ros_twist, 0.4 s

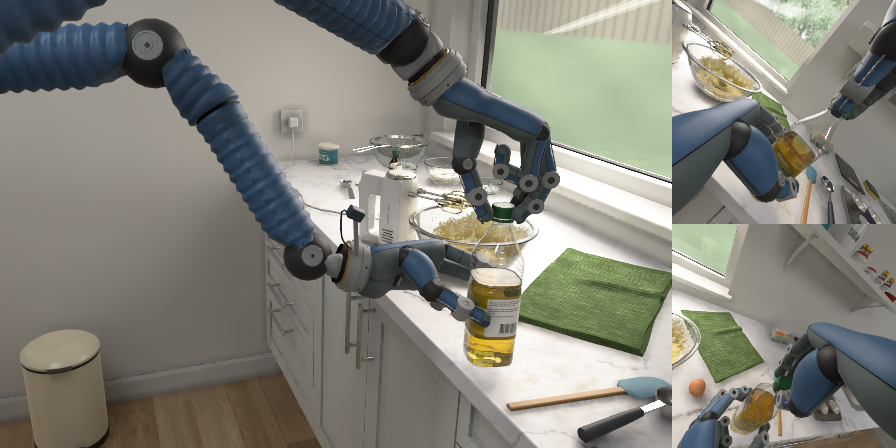R 966 -102 275, 12 -6 -99, 91 -40 13, 25, tips 23 45 198, 42 95 200, 11 96 200, -18 68 90. L 961 -95 104, 58 -74 -34, -79 -62 0, 78, tips 26 -23 197, 42 -126 200, 11 -128 199, -19 -69 90. Camera 377 -911 580, 33 88 -33, 94 -35 2

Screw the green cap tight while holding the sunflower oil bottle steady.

right_twist: {linear: {x: 0.001, y: -0.001, z: 0.001}, angular: {x: 0.00, y: -0.01, z: -0.25}}
right_gripper: {position: 0.010}
right_thumb: {thumb_x: 0.006, thumb_y: 0.000, thumb_z: 0.000}
right_index: {index_x: 0.000, index_y: 0.000, index_z: 0.000}
right_middle: {middle_x: 0.000, middle_y: 0.000, middle_z: 0.000}
right_ring: {ring_x: 0.000, ring_y: 0.000, ring_z: 0.000}
left_twist: {linear: {x: 0.000, y: 0.000, z: 0.000}, angular: {x: 0.00, y: 0.00, z: 0.00}}
left_gripper: {position: 0.064}
left_thumb: {thumb_x: 0.000, thumb_y: 0.000, thumb_z: 0.000}
left_index: {index_x: 0.000, index_y: 0.000, index_z: 0.000}
left_middle: {middle_x: 0.000, middle_y: 0.000, middle_z: 0.000}
left_ring: {ring_x: 0.000, ring_y: 0.000, ring_z: 0.000}
